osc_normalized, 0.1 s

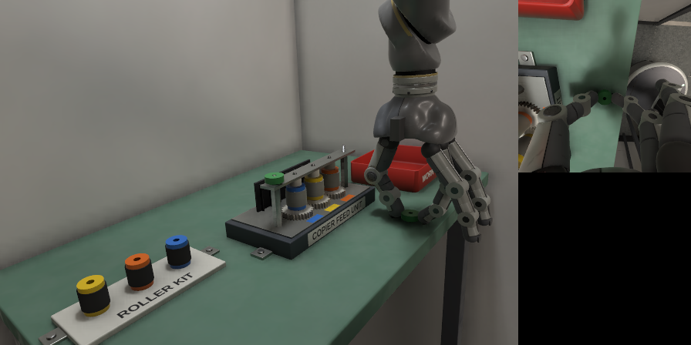R 513 -185 23, 0 0 -100, -98 -21 0, 22, tips 0 -23 176, 30 95 176, 0 22 178, -30 95 176. Camera 180 319 276, 79 -54 -30, -58 -81 -9

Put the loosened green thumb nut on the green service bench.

[0.000, 0.000, 0.000, 0.000, 0.000, 0.000, 0.70, 0.000, -0.016, 0.003, 0.000, 0.008, 0.001, 0.000, 0.021, 0.004, 0.000, 0.000, 0.000]
